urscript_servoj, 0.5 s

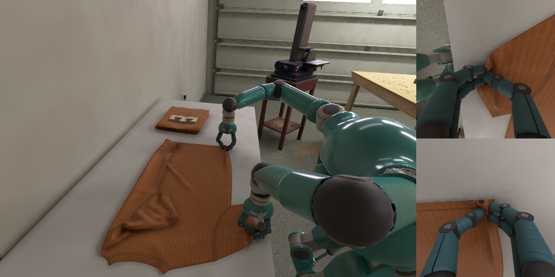R joints 99 85 -74 103 -86 81 42, 514 -327 18, 1 0 -100, -100 0 -1, 7, tips 0 -12 145, 12 13 146, -12 11 146. L joints 139 73 -118 133 -85 60 81, 389 180 14, 1 1 -100, 100 0 1, 0, tips 0 4 140, 12 -8 143, -12 -6 143. Torso joints 367. Base. Camera 488 673 622, 10 -87 -49, -99 -14 4
servoj([1.7289, 1.4804, -1.2837, 1.8009, -1.4932, 1.4076, 0.7289]) # right
rq_move(241) # right
set_thumb([0.000, -0.012, 0.145]) # right
set_index([0.012, 0.013, 0.146]) # right
set_middle([-0.012, 0.011, 0.146]) # right
servoj([2.4278, 1.2660, -2.0581, 2.3133, -1.4834, 1.0464, 1.4137]) # left
rq_move(255) # left
set_thumb([0.000, 0.004, 0.140]) # left
set_index([0.012, -0.008, 0.143]) # left
set_middle([-0.012, -0.006, 0.143]) # left
set_torso([0.367])
set_base([0.000, 0.000, 0.0000])

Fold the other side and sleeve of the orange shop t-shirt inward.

servoj([1.7278, 1.4705, -1.2862, 1.7877, -1.4958, 1.4089, 0.7242]) # right
rq_move(255) # right
set_thumb([0.000, -0.008, 0.145]) # right
set_index([0.012, 0.005, 0.146]) # right
set_middle([-0.012, 0.002, 0.147]) # right
servoj([2.4205, 1.2614, -2.0585, 2.2980, -1.4841, 1.0452, 1.4036]) # left
set_thumb([0.000, -0.011, 0.132]) # left
set_index([0.012, 0.008, 0.137]) # left
set_middle([-0.012, 0.008, 0.137]) # left
set_base([0.000, 0.000, -0.0001])
